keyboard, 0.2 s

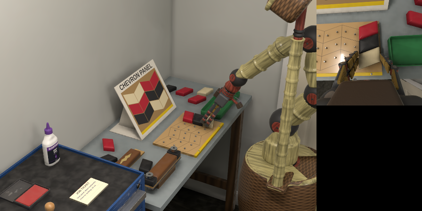R 245 1221 2065, -42 88 21, 47 1 88, 73. Camera 1268, 0 49 87, 100 0 0

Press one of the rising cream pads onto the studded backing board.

> d1 f11 s1 x11
